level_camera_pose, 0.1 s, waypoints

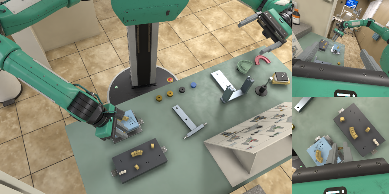R -77 793 345, 52 86 -3, -5 0 -100, 15. L 359 568 593, -87 7 -48, -48 -20 85, 110. Base. Camera 899, 0 85 53, 100 0 0
R481698336552586497495500400015 L590642398413507452452480585110 B500500500

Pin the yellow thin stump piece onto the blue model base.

R482698342551586490480500402000 L590642398413507452451480585110
